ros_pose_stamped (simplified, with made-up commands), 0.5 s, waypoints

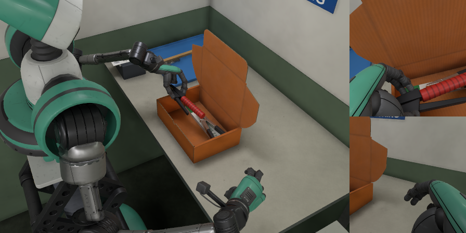R 389 -377 141, 29 60 -74, 90 9 42, 66, tips 15 6 124, 24 87 126, 6 88 125, -10 40 66, -22 39 60. L 440 87 124, 7 -38 -92, -98 -18 0, 32, tips 15 -22 124, 24 -70 125, 6 -69 125, -10 -43 56, -22 -42 51. Base. Camera -45 -823 957, 34 65 -68, 88 -47 -1
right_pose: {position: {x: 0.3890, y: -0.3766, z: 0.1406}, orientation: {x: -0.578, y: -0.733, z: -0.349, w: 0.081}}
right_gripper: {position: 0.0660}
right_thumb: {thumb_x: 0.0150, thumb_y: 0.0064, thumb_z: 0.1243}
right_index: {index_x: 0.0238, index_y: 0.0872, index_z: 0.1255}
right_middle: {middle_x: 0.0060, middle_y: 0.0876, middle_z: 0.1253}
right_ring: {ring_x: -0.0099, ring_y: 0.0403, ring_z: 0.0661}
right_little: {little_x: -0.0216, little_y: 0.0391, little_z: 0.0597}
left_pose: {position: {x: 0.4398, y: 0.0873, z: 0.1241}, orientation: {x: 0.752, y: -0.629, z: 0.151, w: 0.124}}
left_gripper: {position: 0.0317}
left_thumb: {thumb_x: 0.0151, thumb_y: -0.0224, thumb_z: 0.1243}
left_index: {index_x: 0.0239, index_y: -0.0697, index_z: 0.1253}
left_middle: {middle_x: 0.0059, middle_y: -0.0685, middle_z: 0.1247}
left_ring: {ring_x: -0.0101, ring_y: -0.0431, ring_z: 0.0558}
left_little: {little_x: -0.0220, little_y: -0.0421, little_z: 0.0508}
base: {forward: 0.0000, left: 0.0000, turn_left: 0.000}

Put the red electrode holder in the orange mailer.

right_pose: {position: {x: 0.3889, y: -0.3767, z: 0.1406}, orientation: {x: -0.578, y: -0.733, z: -0.349, w: 0.081}}
right_gripper: {position: 0.0665}
right_thumb: {thumb_x: 0.0152, thumb_y: 0.0060, thumb_z: 0.1243}
right_index: {index_x: 0.0237, index_y: 0.0874, index_z: 0.1255}
right_middle: {middle_x: 0.0060, middle_y: 0.0878, middle_z: 0.1253}
right_ring: {ring_x: -0.0100, ring_y: 0.0401, ring_z: 0.0666}
right_little: {little_x: -0.0212, little_y: 0.0386, little_z: 0.0590}
left_pose: {position: {x: 0.4374, y: 0.0197, z: 0.1199}, orientation: {x: 0.694, y: -0.691, z: 0.144, w: 0.137}}
left_gripper: {position: 0.0168}
left_thumb: {thumb_x: 0.0194, thumb_y: -0.0596, thumb_z: 0.1099}
left_index: {index_x: 0.0216, index_y: -0.0497, index_z: 0.1192}
left_middle: {middle_x: 0.0053, middle_y: -0.0517, middle_z: 0.1179}
left_ring: {ring_x: -0.0102, ring_y: -0.0433, ring_z: 0.0557}
left_little: {little_x: -0.0215, little_y: -0.0416, little_z: 0.0512}
base: {forward: 0.0000, left: -0.0001, turn_left: 0.000}
